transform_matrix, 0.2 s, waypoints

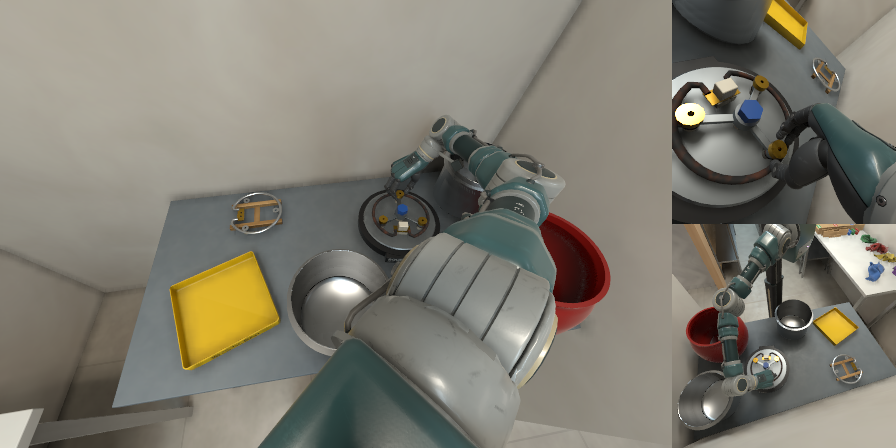R 307 -611 106, 0 -1 -100, 50 86 -1, 30, tips 15 25 123, 24 71 125, 6 71 125, -10 43 56, -22 41 51. Base. Head -48 56. Camera 98 -60 733, 37 -41 -83, -74 -67 0
matrix: -0.865 0.503 -0.003 0.307 0.503 0.865 -0.008 -0.611 -0.001 -0.009 -1.000 0.106; gripper: 0.030; thumb: 0.015 0.025 0.123; index: 0.024 0.071 0.125; middle: 0.006 0.071 0.125; ring: -0.010 0.043 0.056; little: -0.022 0.041 0.051
base: 0.000 0.000 0.000
head: -0.838 0.976

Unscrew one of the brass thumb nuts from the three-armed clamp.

matrix: -0.641 0.768 0.001 0.306 0.768 0.641 -0.001 -0.610 -0.001 0.000 -1.000 0.104; gripper: 0.033; thumb: 0.015 0.023 0.125; index: 0.024 0.070 0.125; ring: -0.010 0.042 0.060; little: -0.022 0.040 0.055
head: -0.837 0.976
